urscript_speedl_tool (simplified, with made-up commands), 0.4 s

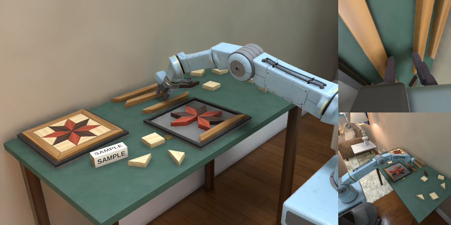R -47 631 1434, -35 86 37, -57 -51 64, 35. Base. Camera 659, -2 44 90, 100 4 0

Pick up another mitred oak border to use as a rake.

speedl(in_tool([0.001, -0.009, -0.028, 0.08, 0.01, 0.00]), a=5)
rq_move(130)
set_base([0.000, 0.000, 0.000])
